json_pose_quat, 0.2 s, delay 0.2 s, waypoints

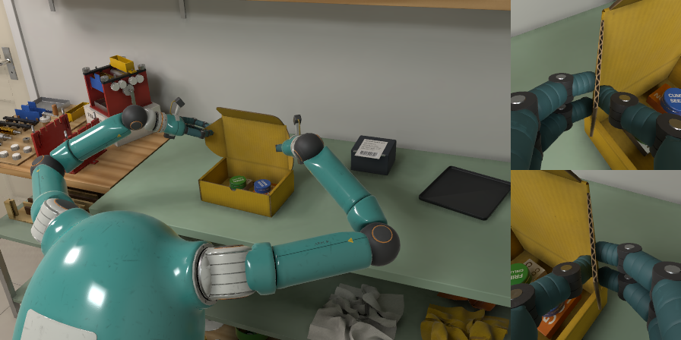R 632 -138 181, 73 53 -43, 59 -81 0, 0, tips 0 -8 144, 12 5 145, -12 6 146. L 635 137 181, 71 -56 -43, -62 -78 0, 0, tips 0 7 144, 12 -6 145, -12 -7 146. Base. Camera -698 -751 942, 76 42 -49, 45 -89 -7
{"right": {"position": [0.632, -0.138, 0.181], "rotation": [0.167, -0.803, -0.263, -0.508], "gripper": 0.000, "thumb": [0.000, -0.008, 0.144], "index": [0.012, 0.005, 0.145], "middle": [-0.012, 0.006, 0.146]}, "left": {"position": [0.635, 0.137, 0.181], "rotation": [0.175, 0.798, -0.279, 0.504], "gripper": 0.000, "thumb": [0.000, 0.007, 0.144], "index": [0.012, -0.006, 0.145], "middle": [-0.012, -0.007, 0.146]}, "base": [0.000, 0.000, 0.000]}

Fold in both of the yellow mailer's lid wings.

{"right": {"position": [0.625, -0.125, 0.177], "rotation": [0.136, -0.829, -0.198, -0.505], "thumb": [0.000, 0.021, 0.126], "index": [0.012, -0.018, 0.133], "middle": [-0.012, -0.018, 0.132]}, "left": {"position": [0.626, 0.123, 0.177], "rotation": [0.145, 0.827, -0.214, 0.499], "thumb": [0.000, -0.021, 0.126], "index": [0.012, 0.016, 0.133], "middle": [-0.012, 0.017, 0.133]}}
